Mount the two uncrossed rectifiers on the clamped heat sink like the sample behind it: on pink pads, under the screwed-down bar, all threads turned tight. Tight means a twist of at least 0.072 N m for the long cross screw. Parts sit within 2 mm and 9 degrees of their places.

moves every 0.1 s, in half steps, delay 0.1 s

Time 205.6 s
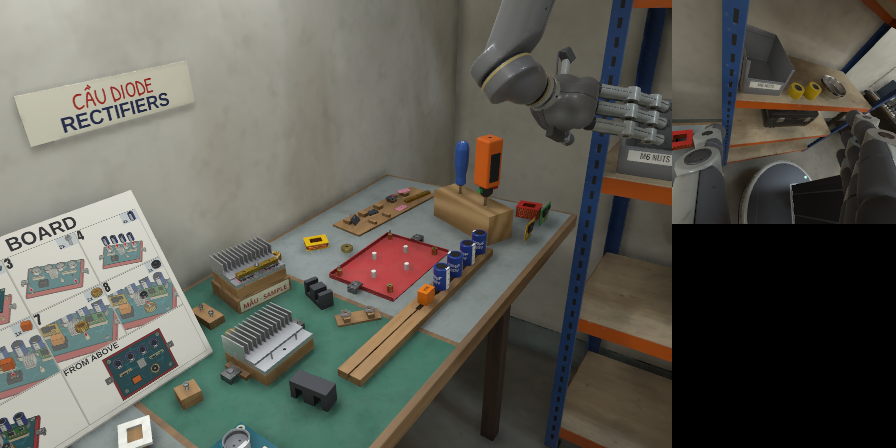C526 R620575485582549530551464422153t500408676i530590678m500590678r470590678e598449457

hold
B500500503
B500500512
B500500525
B500500538
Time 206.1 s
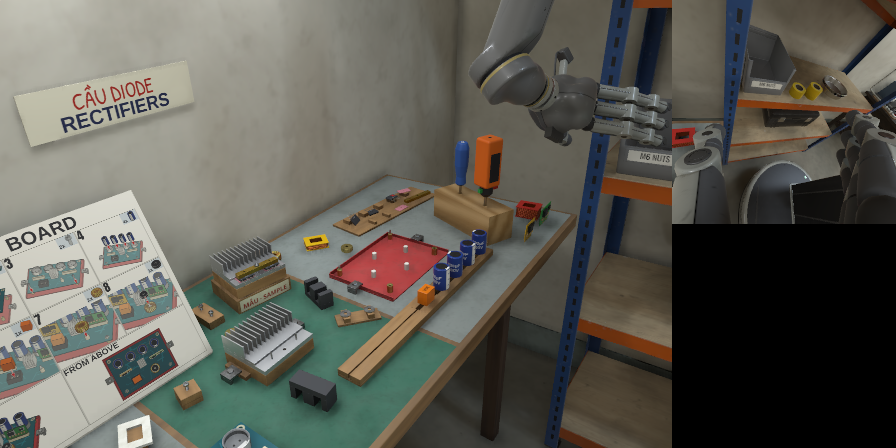C526 R618575484581550532553464423153t500408676i530590678m500590678r470590678e597449456

B500500548
R499500498 B500500557
B500500564
R499500498 B500500570
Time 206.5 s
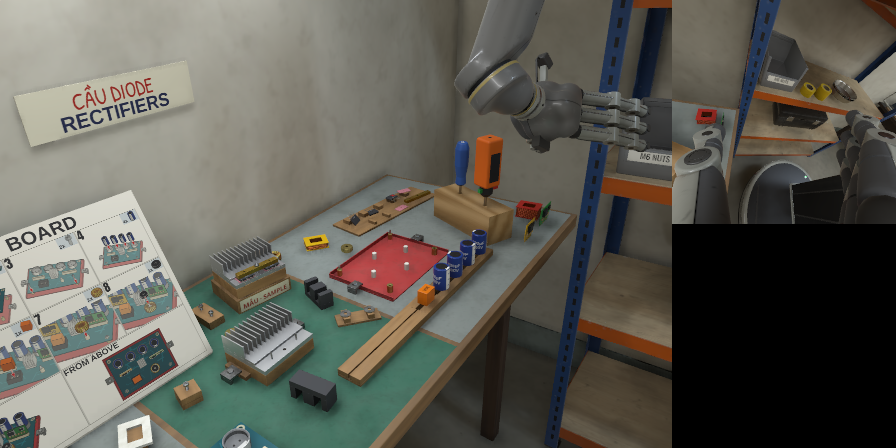C526 R605575477575549544564464432153t500408676i530590678m500590678r470590678e590449447

B500500574
B500500576
B500500575
B500500572
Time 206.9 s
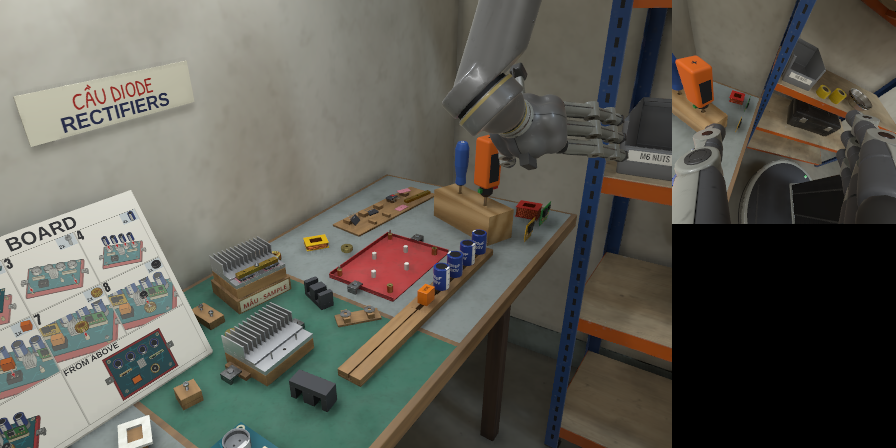C526 R587575462563549560578464448153t500408676i530590678m500590678r470590678e580449431

B500500568
B500500562
B500500553
B500500542
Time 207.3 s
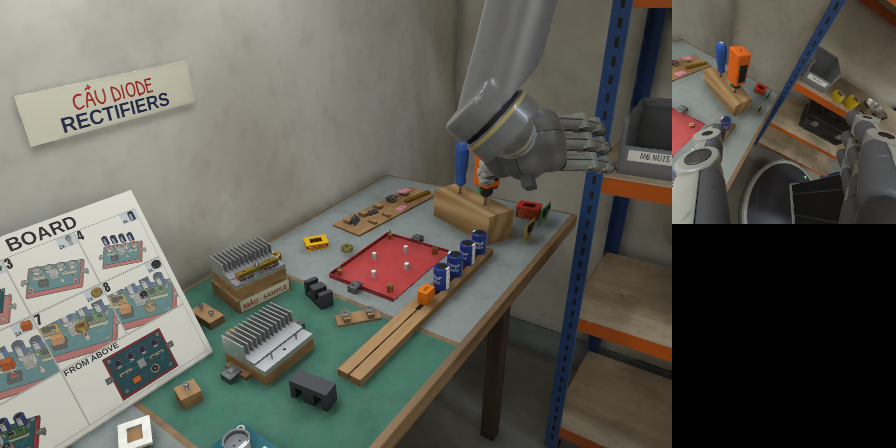C526 R576575447549549572587464465153t500408676i530590678m500590678r470590678e574449414

B500500531
B500500520
R501500502
R501500504 B507500493
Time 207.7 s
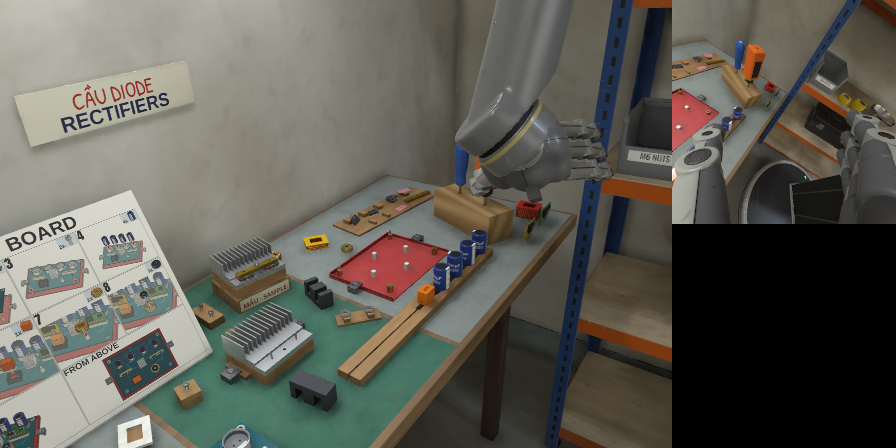C526 R571575440543549576589464473153t500408676i530590678m500590678r470590678e573449405

B518500476
B531499460
R495502504 B542498447
B550497439
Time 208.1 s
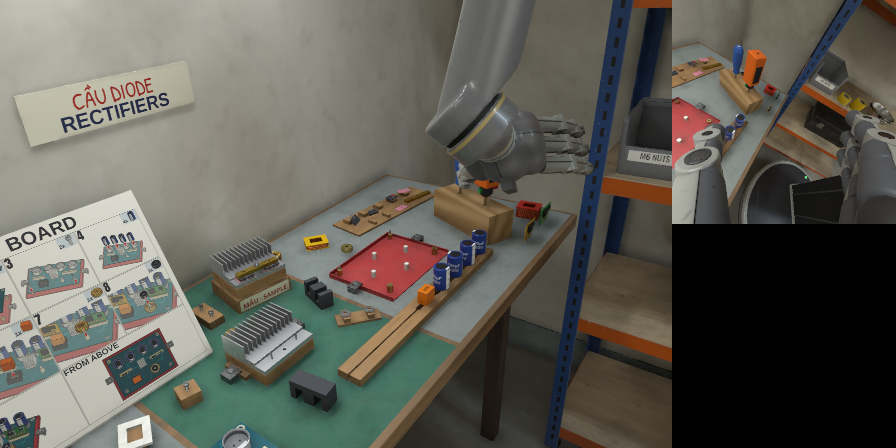C526 R567575450549549572587464465153t500408676i530590678m500590678r470590678e567449412

B554497434
B555497432
B554497433
B549497439
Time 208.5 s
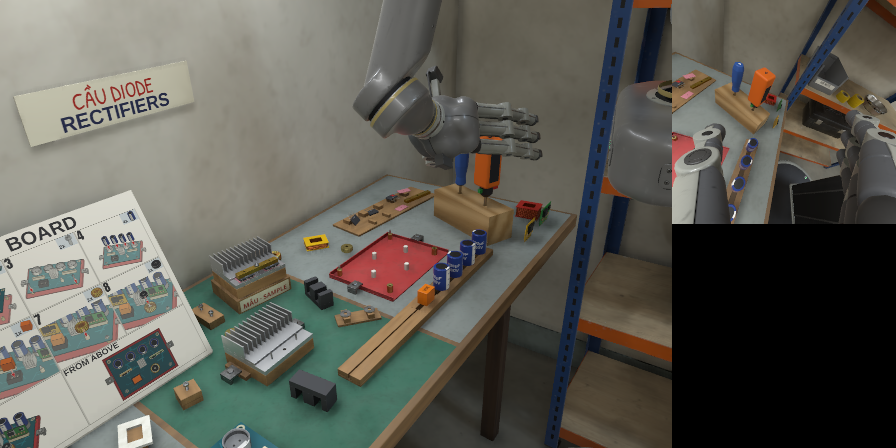C526 R557575475563549560578464448153t500408676i530590678m500590678r470590678e550449437

B541498449
B530498463
B518499478
R502498496
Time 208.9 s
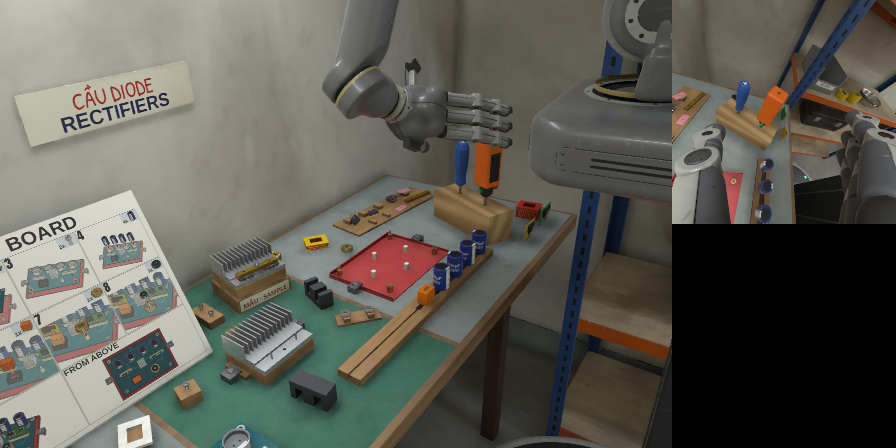C526 R553575493571549550569464437153t500408676i530590678m500590678r470590678e540449459

hold
hold
R500500500
hold
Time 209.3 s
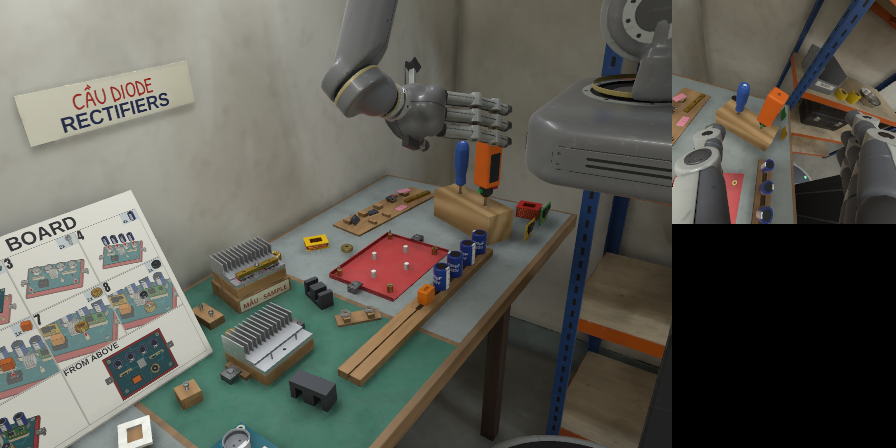C526 R553575493571549550569464437153t500408676i530590678m500590678r470590678e539449460

hold
hold
hold
hold
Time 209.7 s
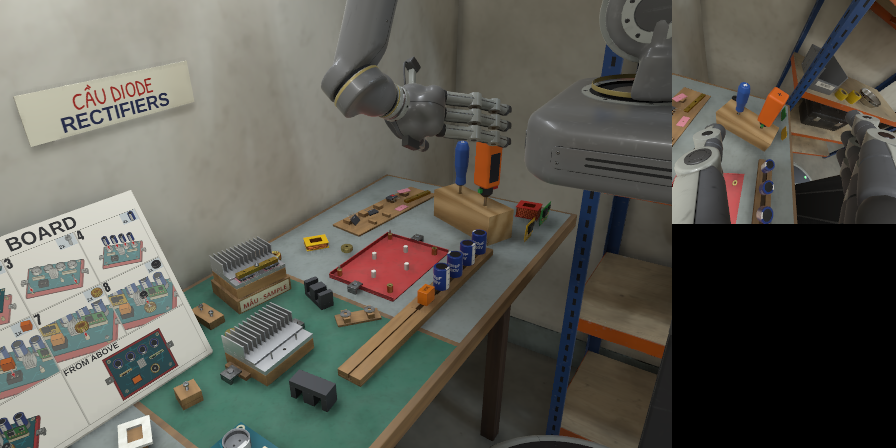C526 R553575493571549550569464437153t500408676i530590678m500590678r470590678e539449460

Ri500504499r500504499
Ri500514494r500514494
Ri500522488r500522488
Ri500520488r500520488
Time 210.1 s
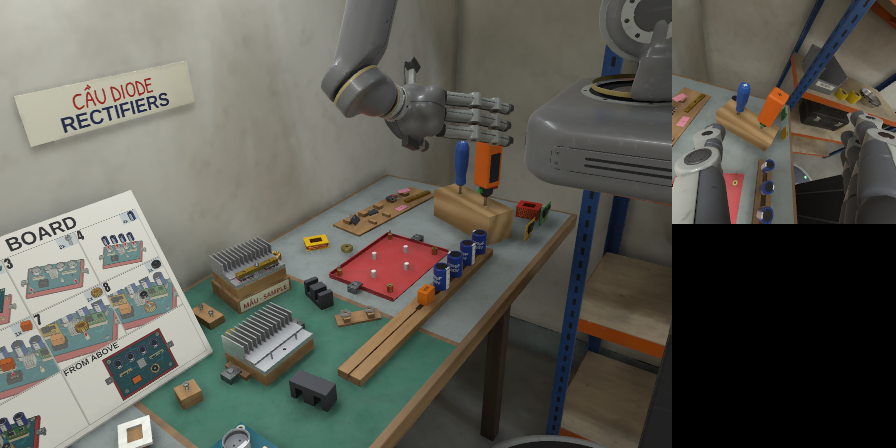C526 R553575493571549550569464437153t500408676i530599675m500590678r470599675e539449460

Ri500516489r500516489
Ri500514489r500514489
Ri500510491r500510491
Ri500507494r500507494
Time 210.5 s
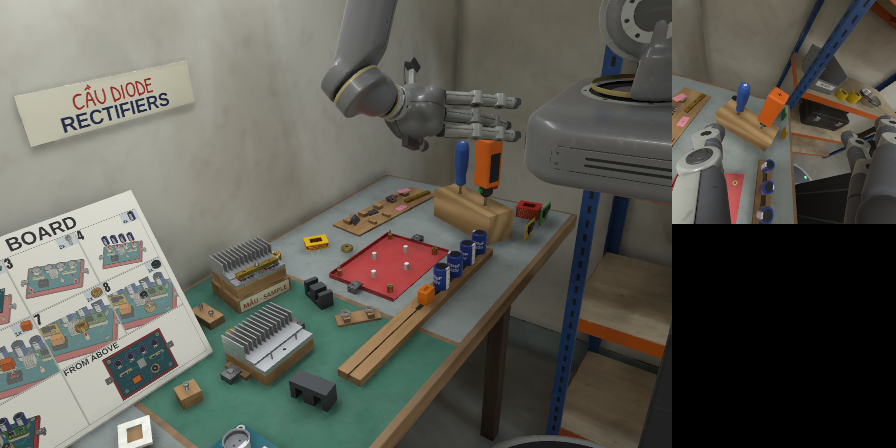C526 R553575493571549550569464437153t500407676i530620661m500590678r470620661e539449460

Rt500502500m500499500
R500500500500502500500t500510500m500490500
R498502501501504502500t500512500m500488500
R496504505501510502500t500511499m500489499
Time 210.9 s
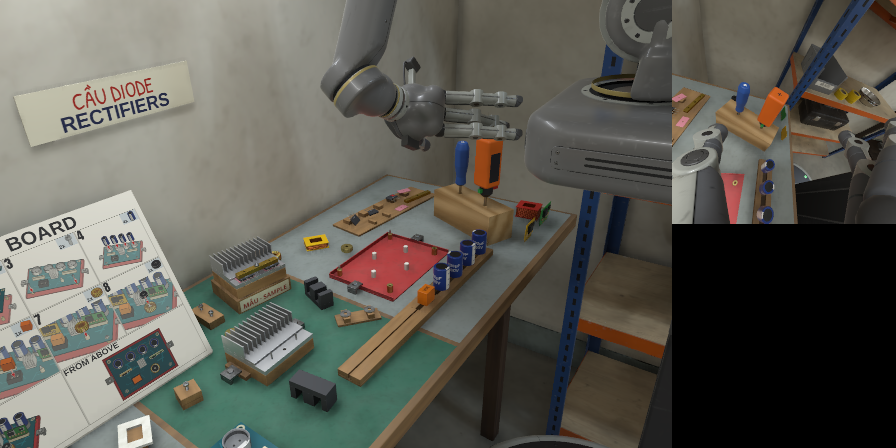C526 R553575493571549550569464437153t500411676i530625656m500587679r470625656e539449460

R495504506500516503500t500509499m500490499
R491506509501522504500t500507500m500489500
R488510511502528506500t500506500m500488500
R487512512503532508500t500507500m500488500
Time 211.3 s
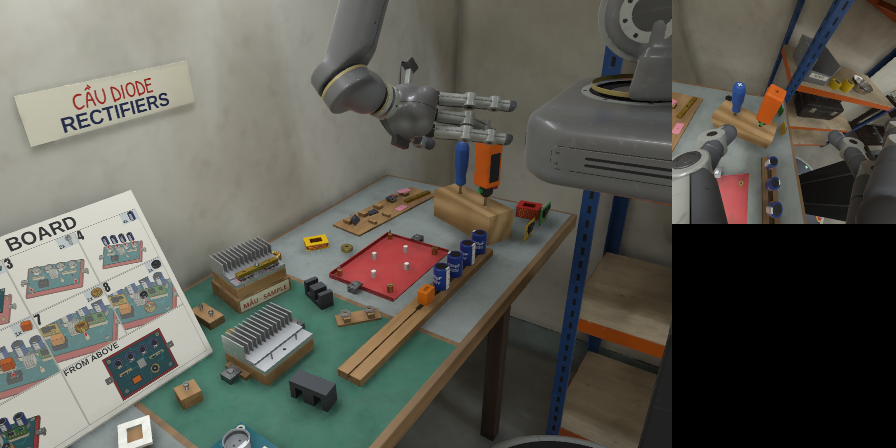C526 R551577494576551539560467427122t500424676i530625656m500570678r470625656e539451463

R488512514501534509500t500507500m500488500
R488512514501534509500t500508500m500488500
R487512517501536509500t500508499m500488500
R486512515503536508500t500509499m500488497
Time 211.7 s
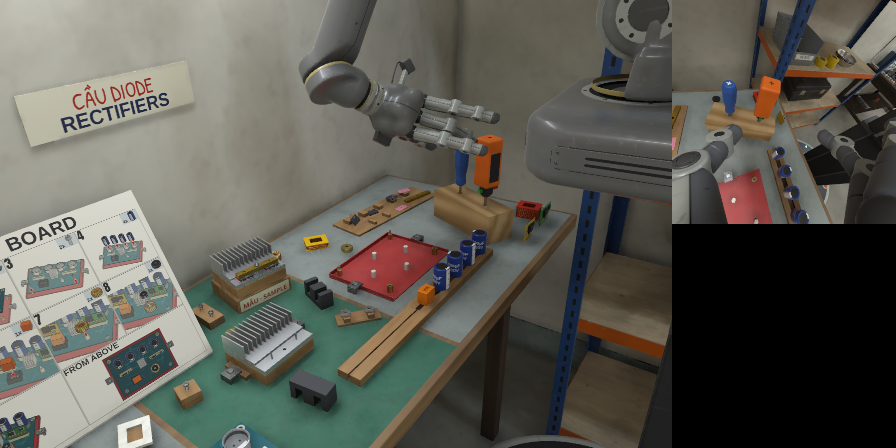C526 R548579497581555519541471413100t500432676i530625656m500555678r470625656e539454470

R488512514503536508500t500509500m500488492
R488512514503536510500t500509500m500487486
R489512515503536510500t500510500m500488485
R489512515501536509500t500510500m500489490
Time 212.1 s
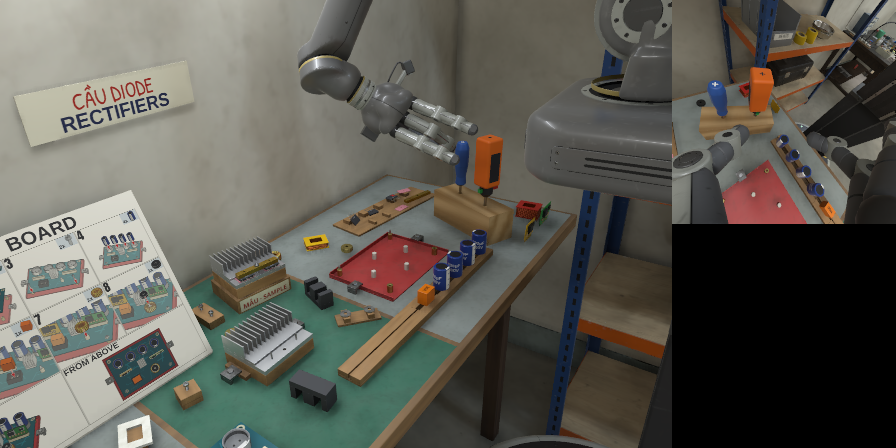C526 R545582499580561498516475404073t500442676i530625656m500538667r470625656e541458477

R489512513501536509500t500510497m500490496
R489512513501536509500t500512490m500494499
R489510513501536509500t500512486m500495500
R491512514503536508500t500512485
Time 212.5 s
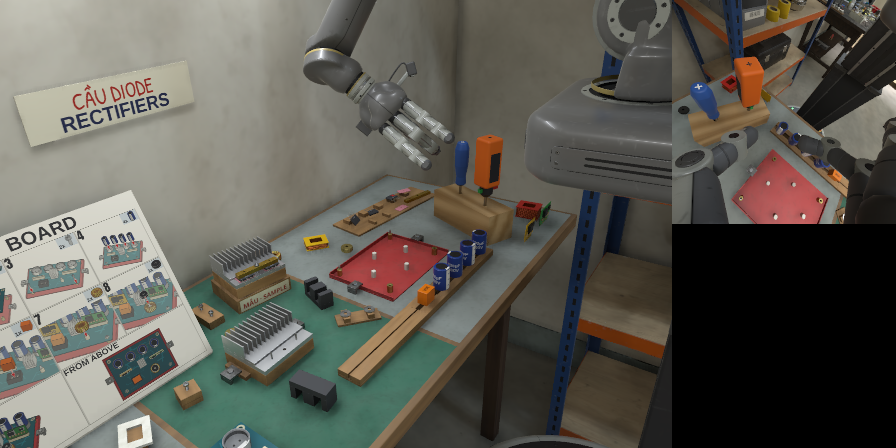C526 R543585502572565477491477403048t500456670i530625656m500527660r470625656e544462484

R491512514504536509500t500511490
R491512514504536509500t500508495
R491512514503536508500t500506499
R491512511503536508500t500496503m500499499
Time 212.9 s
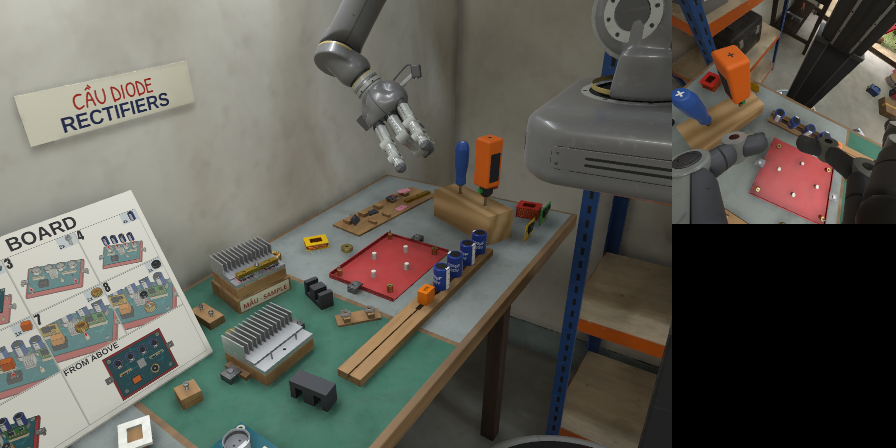C526 R540588505559570461465478409033t500469657i530625656m500525660r470625656e549464490

R491512511503536508500t500500502m500500499
R492512513505536506500t500503500
R493512515506536505500t500505499
R495512514505536504500m500500501
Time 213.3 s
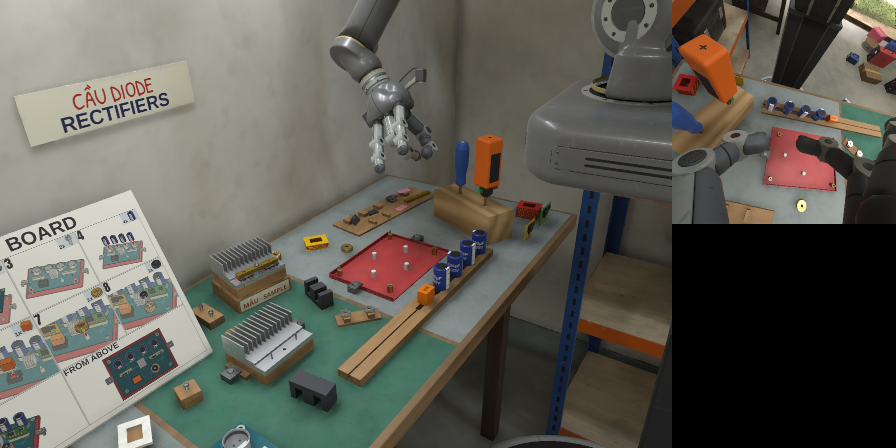C526 R538591507543574449442479421032t500469659i530625656m500525659r470625656e554466496

R494512512507536503500
R494512512507538503500
R495510514507538503500
R495512514508536501500
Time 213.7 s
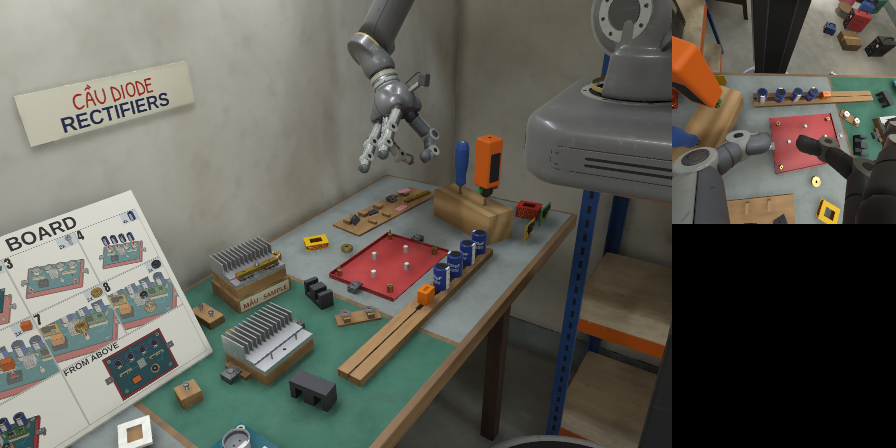C526 R536593509529577443425481437030t500472658i530625656m500525660r470625656e560467499

R495512514510536500500
R497512512509536499500
R498510514509536499500
R495512514510536500500
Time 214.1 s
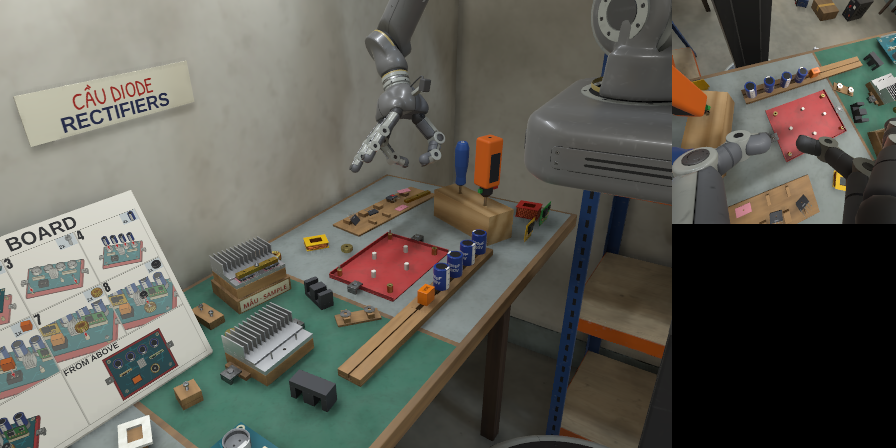C526 R535596513511581442408486462030t500472658i530625656m500525660r470625656e564466500

R495512514510536500500
R497512512507536500500
R497512512507536500500
R497512512509536499500
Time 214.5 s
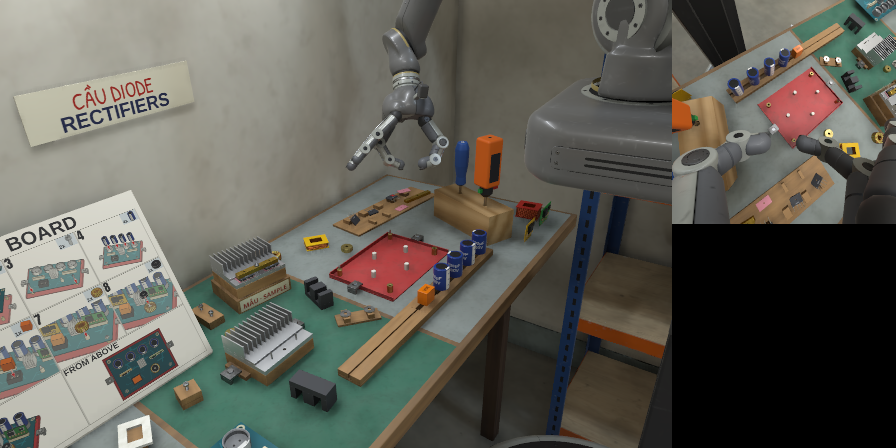C526 R533599515498584445402488485030t500472658i530625656m500525660r470625656e568464501

R495510511509536499500
R495510511509536499500
R497512512509536499500
R497512512509536499500
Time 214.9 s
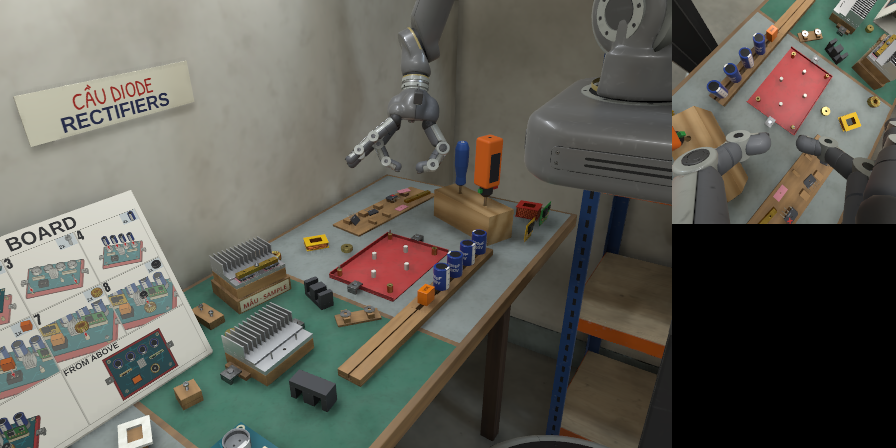C526 R532602519484588454402490516030t500472658i530625656m500525660r470625656e570461500

R495512511508536497500
R495512511508536497500
R495512511508534497500
R497510512506536495500
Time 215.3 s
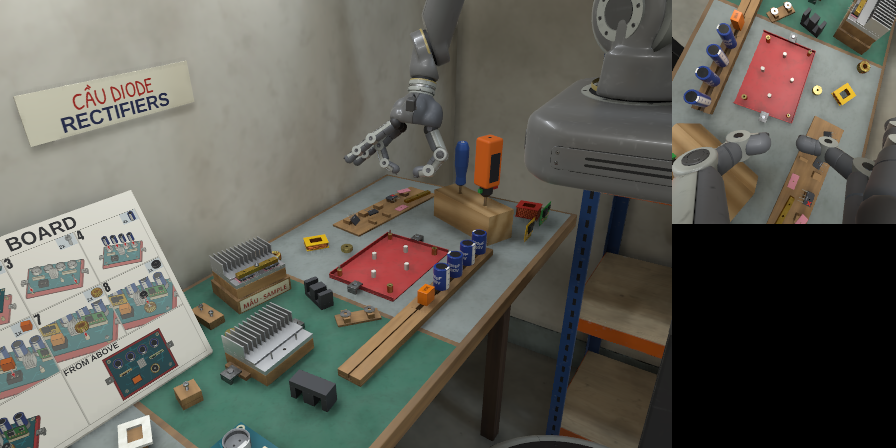C526 R531605522475590465410490542030t500472658i530625656m500525660r470625656e572459499

R497510512505536494500
R496512515505536494500
R495514514504536495500
R497512512504536495500
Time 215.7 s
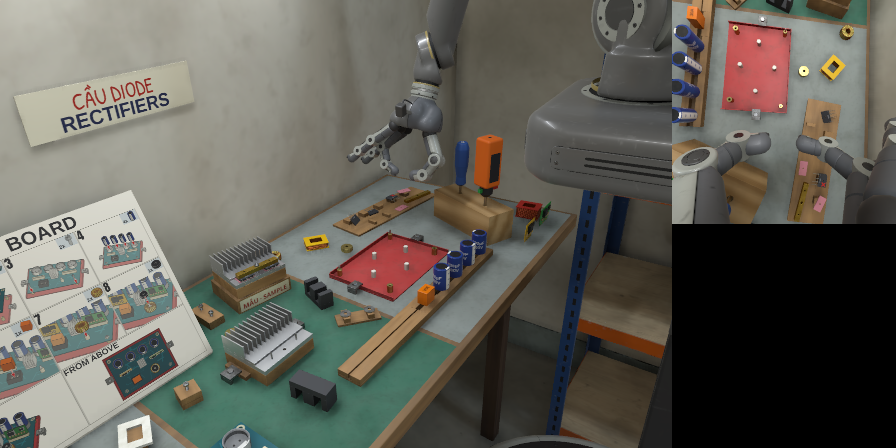C526 R530607525471593477424493565030t500472658i530625656m500525660r470625656e571457497

R499512513503536493500
R499512516501536492500
R498512514500536493500
R498512514500536493500
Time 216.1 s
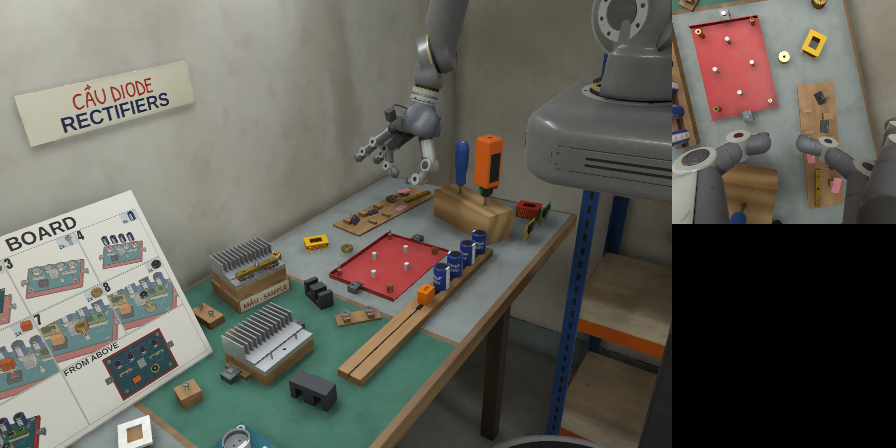C526 R529610528470594486445496584030t500472658i530625656m500525660r470625656e568457496

R499512513500536493500
R499512516499534491500
R499512516499534491500
R497512517499536491500
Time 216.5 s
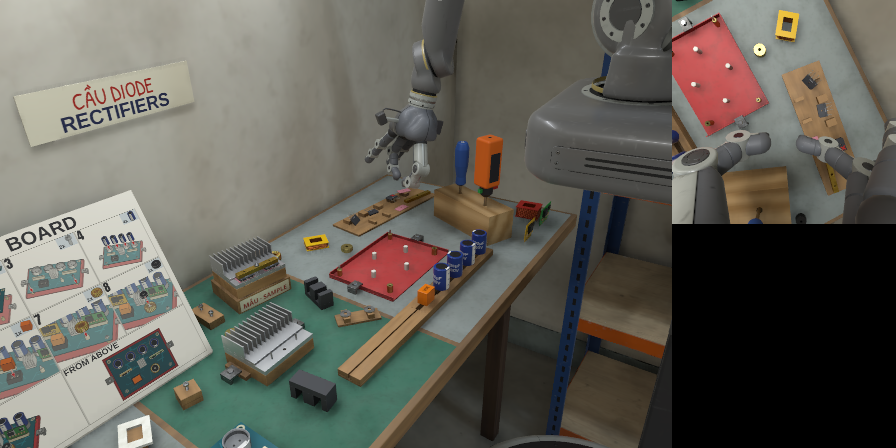C526 R529613532473596492470499595030t500472658i530625656m500525660r470625656e563459495

R499512516499536491500
R500508510501524494500
hold
R500500500502502499500
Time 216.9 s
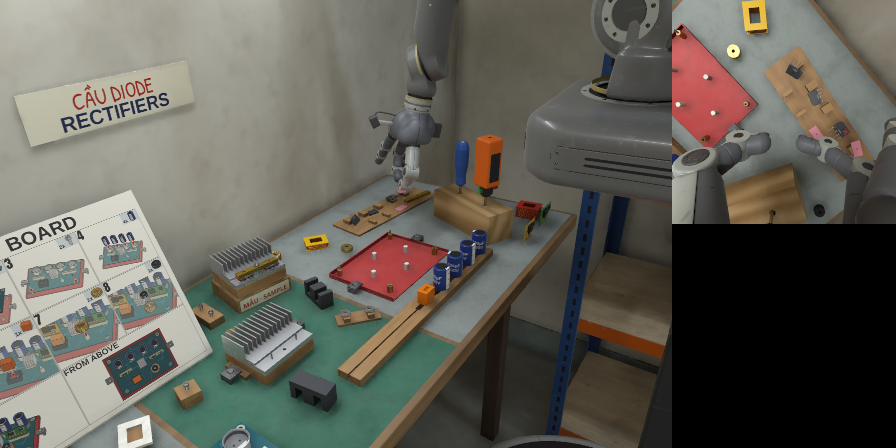C526 R529615535477597497491501600030t500472658i530625656m500525660r470625656e557460493

hold
hold
R500506507498514497500
R501510514498530494500
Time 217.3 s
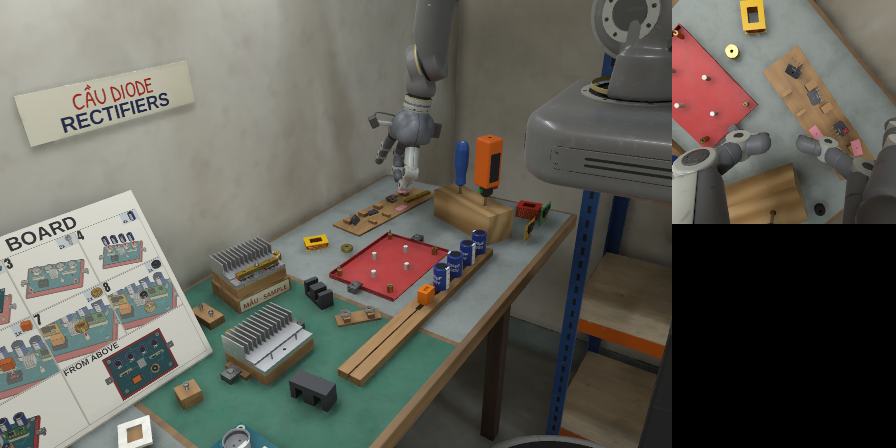C526 R529615535477597498493501600030t500472658i530625656m500525660r470625656e556460492

R497512517499536491500
R498512514499536491500
R498512514499536491500
R499512518499536491500
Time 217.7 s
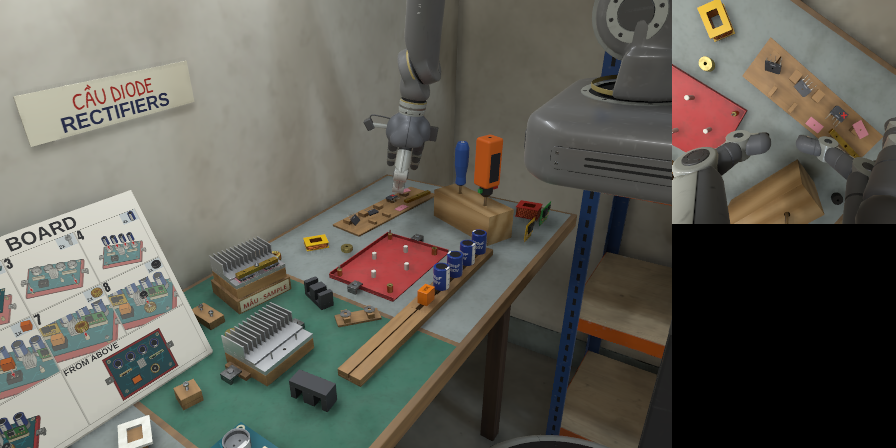C526 R529618538482598501517503598030t500472658i530625656m500525660r470625656e548464489

R497514517499536491500
R497512517499534491500
R499510513500530493500
R498510511500526493500
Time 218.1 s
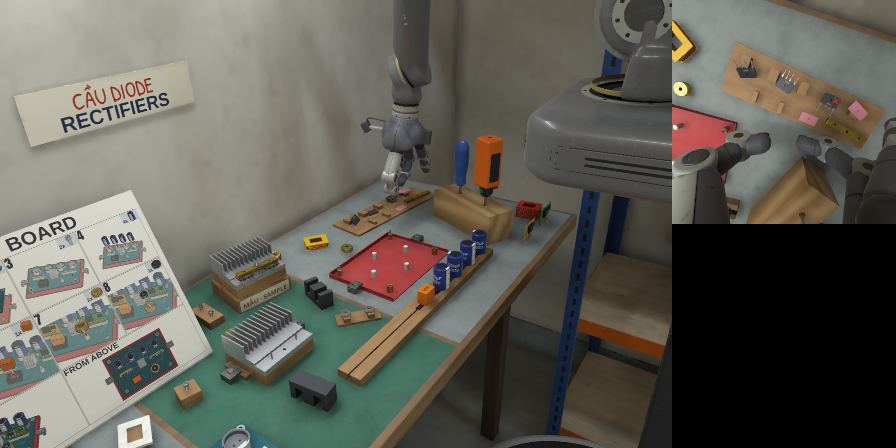C526 R529621542490599503546502589030t500472658i530625656m500525660r470625656e538470485

R499508508501522494500
R499506508499518496500
R500504507500512497500
R500502503500506497500
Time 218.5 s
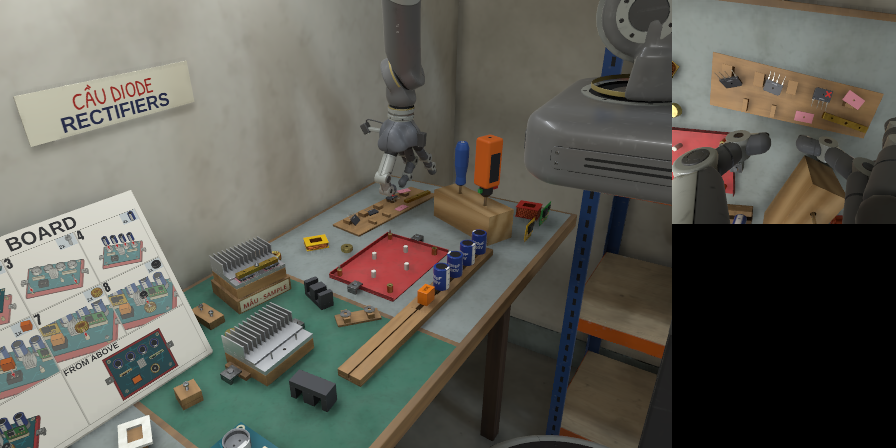C526 R529623544494600504560501580030t500472658i530625656m500525660r470625656e532474482

R500500500
R500500500
hold
hold
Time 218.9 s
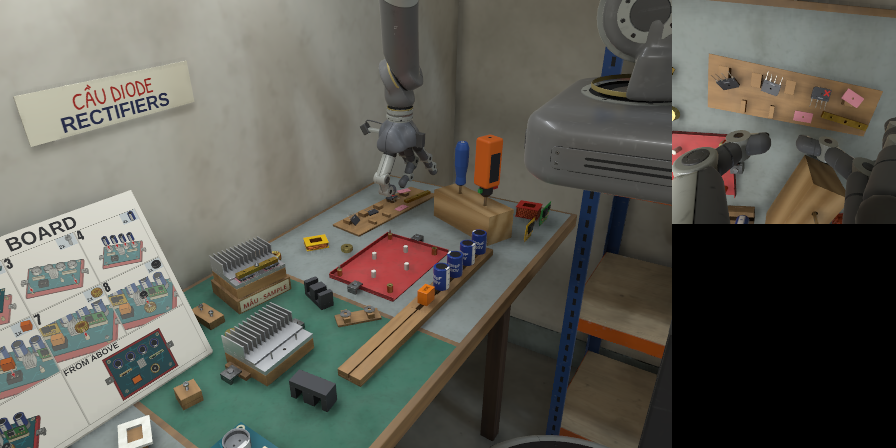C526 R529623544496600504562500579030t500472658i530625656m500525660r470625656e531475481

hold
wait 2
R501500504500502500500m500501500
R504502512500506500500
R508504521500512500500
